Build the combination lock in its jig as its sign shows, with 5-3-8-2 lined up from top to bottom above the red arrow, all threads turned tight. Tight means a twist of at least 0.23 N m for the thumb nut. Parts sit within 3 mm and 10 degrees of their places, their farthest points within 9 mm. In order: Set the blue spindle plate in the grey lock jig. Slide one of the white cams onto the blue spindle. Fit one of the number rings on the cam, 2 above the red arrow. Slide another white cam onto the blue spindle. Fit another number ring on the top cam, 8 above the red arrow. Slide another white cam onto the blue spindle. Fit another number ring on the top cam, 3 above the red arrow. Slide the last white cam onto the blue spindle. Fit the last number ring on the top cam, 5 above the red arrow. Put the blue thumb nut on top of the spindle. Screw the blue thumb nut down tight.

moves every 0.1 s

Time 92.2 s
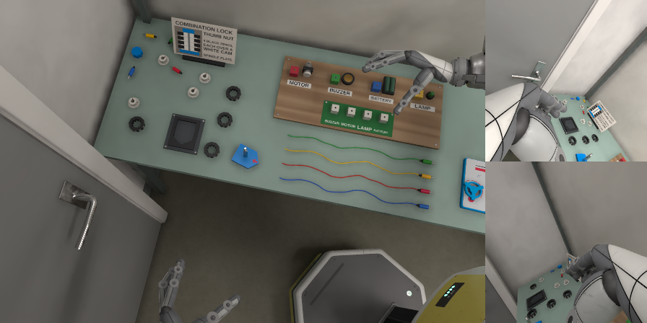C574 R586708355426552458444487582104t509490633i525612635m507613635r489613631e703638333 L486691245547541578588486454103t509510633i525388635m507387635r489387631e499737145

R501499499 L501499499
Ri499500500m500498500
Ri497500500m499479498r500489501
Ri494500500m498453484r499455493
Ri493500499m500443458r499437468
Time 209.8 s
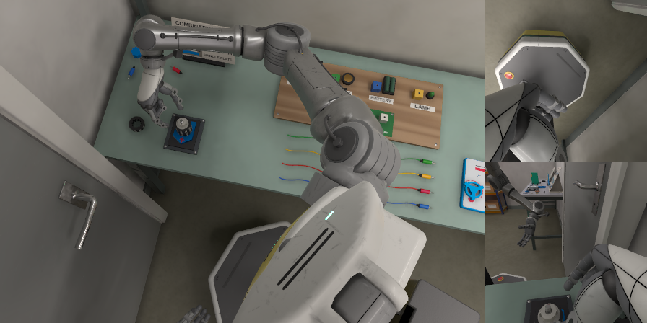C574 R453754357543585468437503423034t513514634i516583635m507547577r489544568e530704378 L470799224562498578487401509103t509510633i525388635m506387635r489387631e494736134

R482505515496527496500t498490500i500510500r500499503
R482509516496528497500t499495500i500506500
R481510515496528498500t500499500m500500501
R481509515496527498500t500502500
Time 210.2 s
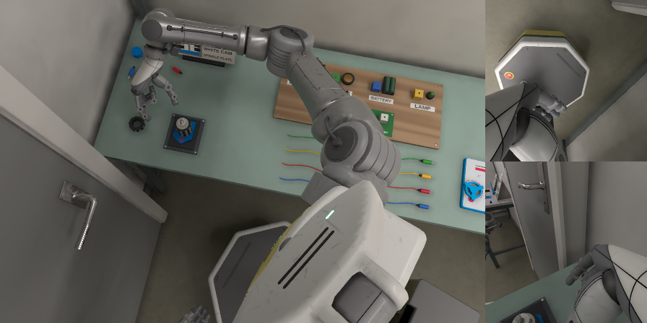C574 R443757363530580448412503453048t511506634i516592636m507547580r489543571e532706377 L470799225562499578487401509103t509510633i525388635m506387635r489387631e494736134

R482510515496528498500
R482510514495528499500t500502500e511508498
R482510512495528500500t500502500
R483510511495528500500
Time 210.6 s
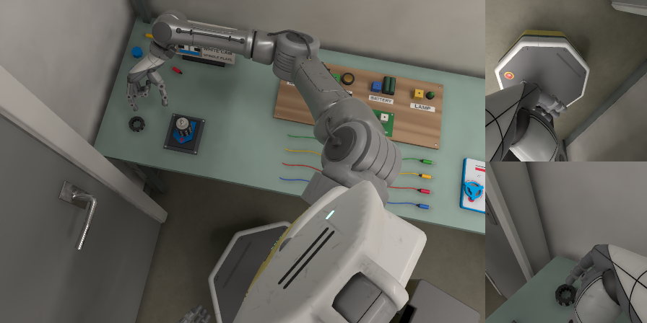C574 R434761368509575434400504491045t512508634i516593636m507547580r489543571e536710376 L470799225562499578487401509103t509510633i525388635m506387635r489387631e494736134

R485512507496528500500
R487514502496528501500
R490514496496526502500
R493513492496523502500
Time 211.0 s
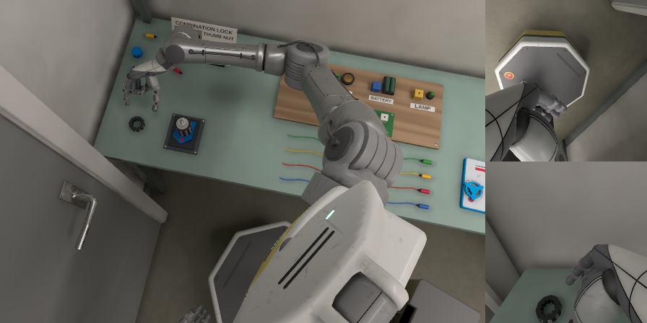C574 R427767370482570431405505530045t512509634i516593636m507547580r489543571e544716373 L470799225562499578487401509103t509510633i525388635m506387635r489387631e494736134

R496508491497516502500
R499504494
R500501497500502501500
hold
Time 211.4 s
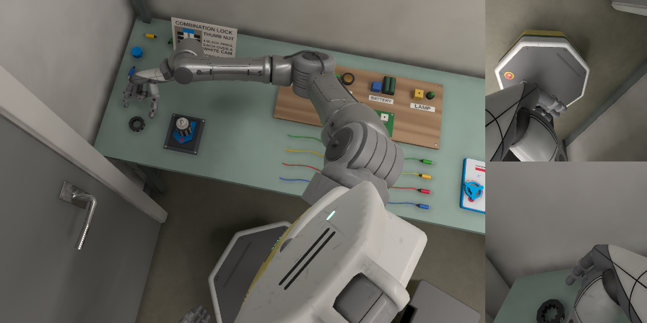C574 R425769368471568433410504543045t512509634i516593636m507547580r489543571e548720370 L470799224562498578487401509103t509510633i525388635m506387635r489387631e494736134

R501499499
R500501497t500502500i500497500
R498506492t500503500i500496500
R496512487i500496500
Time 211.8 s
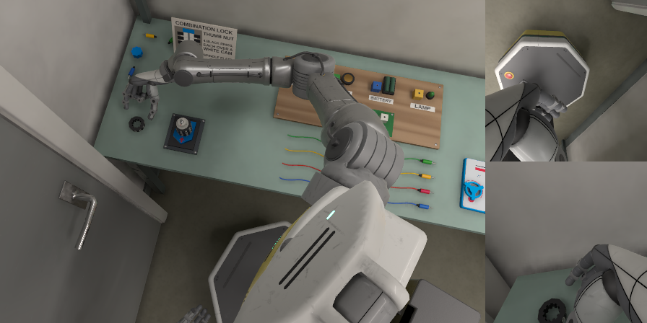C574 R425770367471568433410504544042t512510634i516590636m507547580r489543571e548721370 L470799225562499578487401509103t509510633i525388635m506387635r489387631e494736134

R494514485t500503500i500495500
R495512486i500495500
R496508490t500502500i500495500
R498505494t500502500i500495500
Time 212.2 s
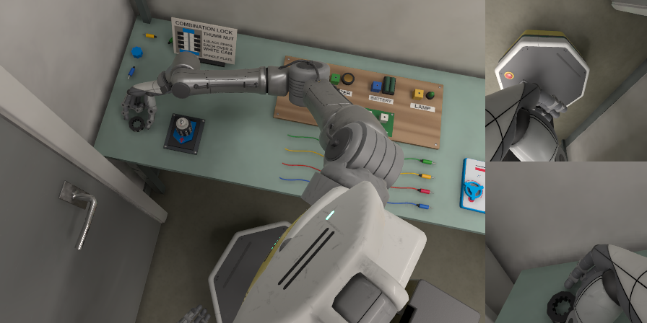C574 R423776361471568433410504543036t512513634i516584636m507547580r489543571e545725366 L470799225562498578487401509103t509510633i525388635m506387635r489387631e494736134

Rt500502500i500495500
Rt500502500i500494500
Rt500503500i500494500
Rt501504500i500494500
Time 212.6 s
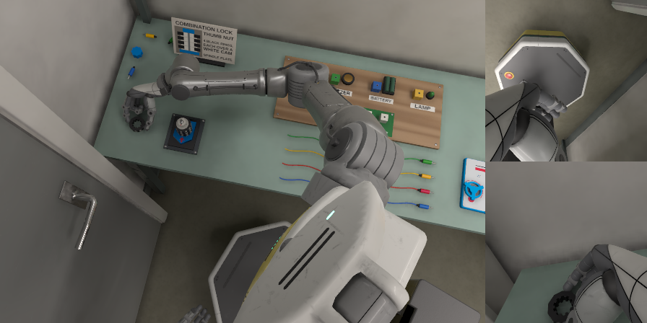C574 R422776361471568433410504544031t513515634i516577636m507547580r489543571e545725366 L470799225562498578487401509103t509510633i525388635m506387635r489387631e494736134

Rt501504500i500494500
Ri500495499
Rt501512499i502488497m500500498r500501498
Rt502520496i503481494m500500496r500500497
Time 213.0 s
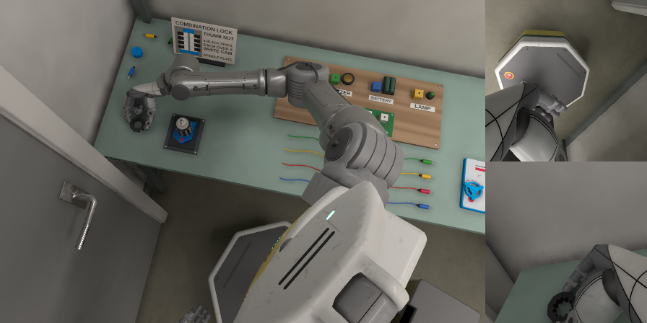C574 R422776361471568433410504544028t513516634i516574636m507547580r489543570e545725366 L470799224562498578487401509103t509510633i525388635m506387635r489387631e494736134

Rt502523496i503480494r500500497
Rt502524495i502479494m500500497r500500497
R503492499t502524496m500500497r500500497
R506479499500501500500t502524496m500500497r500500497
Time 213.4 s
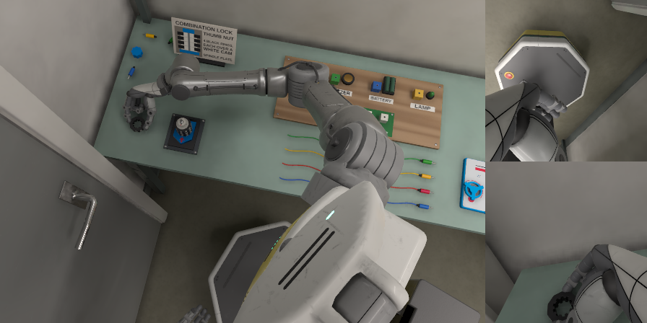C574 R423775361471568433410504543027t513518634i516574635m507547575r489544566e546725366 L470799225562498578487401509103t509510633i525388635m506387635r489387631e494736134

R517469498500502500500t502523495i503478493m500500497r500501497
R531466495500503500500t501523495m500500497r500501497
R543468493499504499500t501523495m500500497r500501497
R548469492499503499500t501523496m500500497
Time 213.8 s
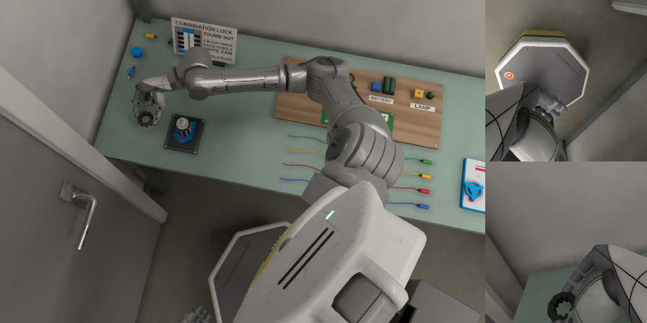C574 R434762359468568435412505548027t513518634i516574635m507547571r489545562e561723369 L470799224562498578487401509103t509510633i525388635m506387635r489387631e494736134

R548471492499503500500t501523496m500501497r500501498
R547473492499503500500t501523496
R543481493499502499500t501523495r500502499
R534494494499502499500t501524495
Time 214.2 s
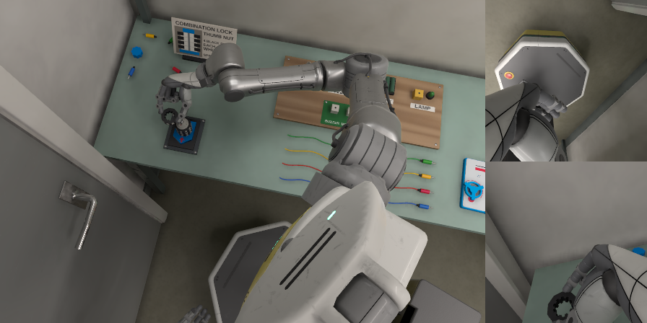C574 R453751357465569436415505552027t513518634i516574635m507548568r489546560e581718368 L470799224562498578487401509103t509510633i525388635m506387635r489387631e494736134

R522502495t501524495
R510502498t501523496
Rt501523496
Rt501523496
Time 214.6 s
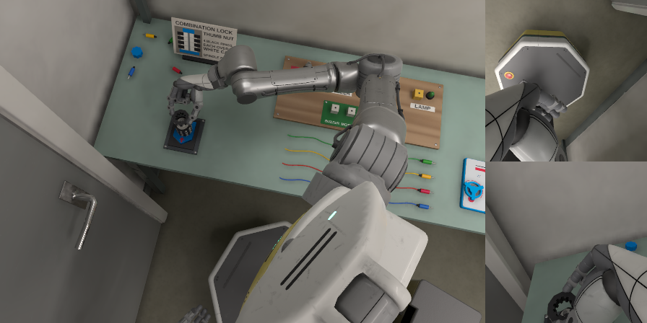C574 R459752356465568436415506553027t513518634i516574635m507548568r489547560e587716367 L470799225562499578487401509103t509510633i525388635m506387635r489387631e494736134

Rt501524495
R501500498t501524495
R501502498500499501500t501524495
R501504499500499502500t501523496
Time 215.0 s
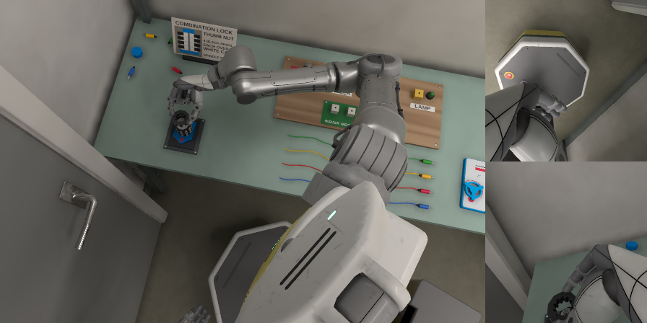C574 R459753356465568436415506552027t513518634i516574635m507548568r489547560e587716367 L470799225562499578487401509103t509510633i525388635m506387635r489387631e494736134

R501505500t501523496
R501505499t501523495
R501505499t501524495
R501505499t501524495
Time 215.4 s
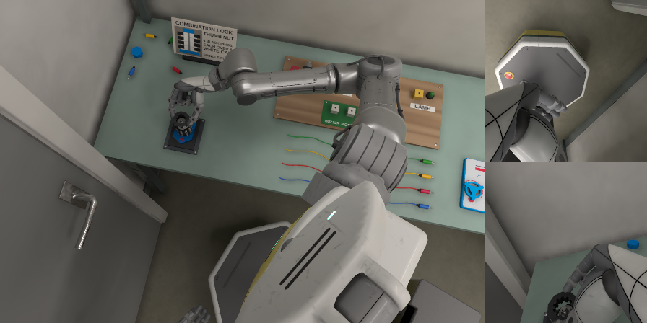C574 R459755356464568435415505552027t513518634i516574635m507548568r489547560e587717366 L470799225562499578487401509103t509510633i525388635m506387635r489387631e494736134

R501505499t501523496
R501504500t501523496
R501504500t501523496
R500505499500498500500t501524495
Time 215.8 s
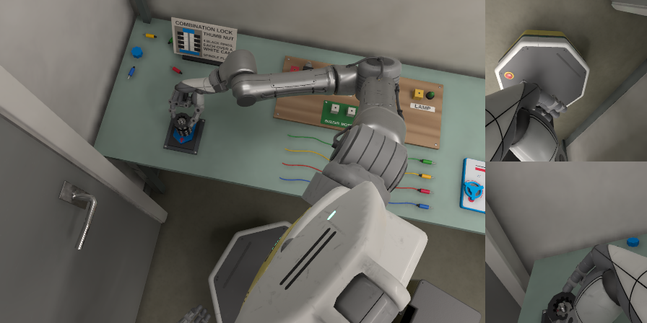C574 R459757356464568435415505552027t513518634i516574635m507548568r489547560e587718365 L470799225562499578487401509103t509510633i525388635m506387635r489387631e494736134

R500505499500495500500t500524495
R499504500501493500500t500524495
R499504500501493500500t500523495e491484515
R500503500500495500500t500523495e493487512
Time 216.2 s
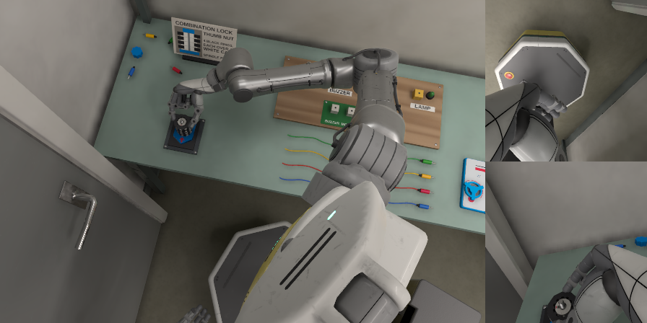C574 R459760356470568433411505544027t513518634i516574635m507548568r489547560e584713370 L470799225562499578487401509103t509510633i525388635m506387635r489387631e494736134

R501500500500497500500t500523496e497494506
Rt500523496
Rt500523496
Rt500524495
Rt500524495
Rt500524495
Rt500512498i502489497
Rt500499500i500499500
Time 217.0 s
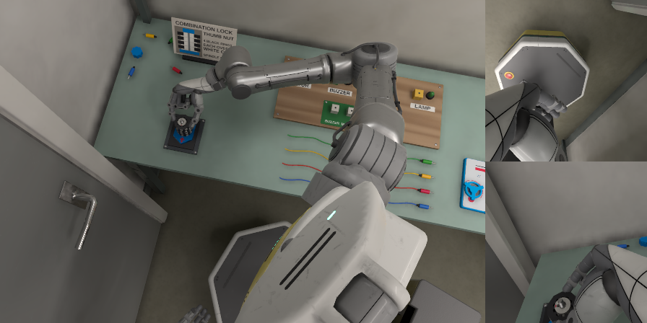C574 R459760356472568432409505542028t513517634i516574635m507548568r489547560e583712371 L470799225562499578487401509103t509510633i525388635m506387635r489387631e494736134

R501499499501500500500i500501500
R501499499502500499500
R500499499t500499500i500501500
R500498499501500499500
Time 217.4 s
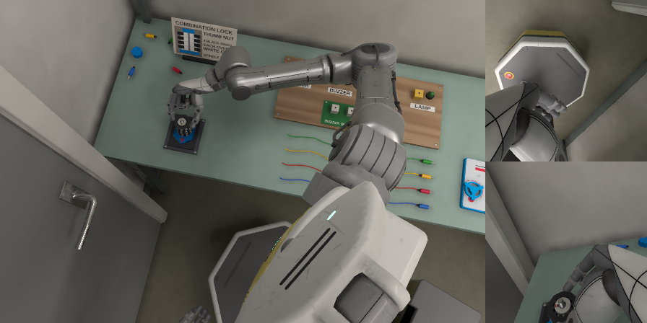C574 R459760356473569433410505542031t513515634i516576635m507548568r489547560e583712371 L470799225562499578487401509103t509510633i525388635m506387635r489387631e494736134

R502496502501500500500t499496500i500505500m500500501
R504491507t499494500i500511500m500499506r500498505
R503487514501505500500t499496500
R500486523502512499500t500499500m500500507r500499506
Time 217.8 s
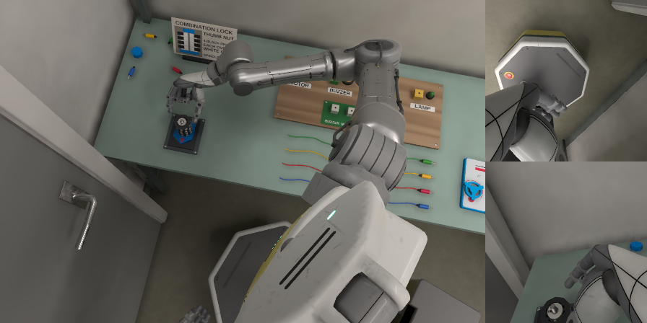C574 R460756361470571436412505547040t512510634i516586635m507547574r489545565e585710372 L470799225562499578487401509103t509510633i525388635m506387635r489387631e494736134

R494490530503519498500t500502500m500500506r500499506
R486497536504525497500t500503500m500500505r500499505
R479502540505528497500t500503500r500499504
R476504541504529496500
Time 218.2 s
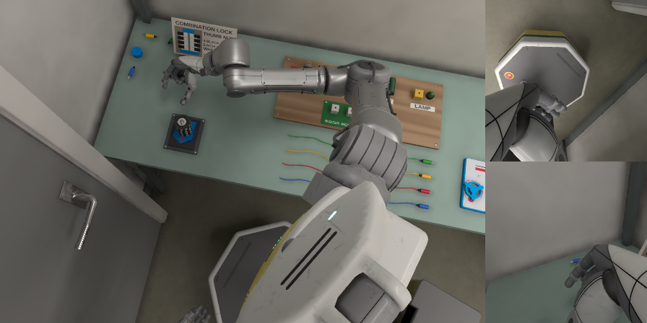C574 R452756377453575454434505575038t512513634i516587635m507547579r489544571e581722365 L470799225562499578487401509103t509510633i525388635m506387635r489387631e494736134

R475505540504529496500m500500501
R475505540504529495500
R475504540503529495500
R475504540503529495500
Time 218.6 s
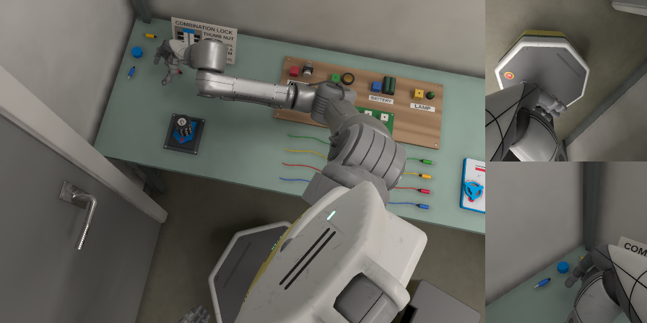C574 R441758396444580478470505595037t513514634i516587635m507547580r489544571e563734356 L470799225562499578487401509103t509510633i525388635m506387635r489387631e494736134

R474505540503529494500
R474505541502529494500e435500493
R474507538501529494500e435493495
R474510533501528494500e434488494
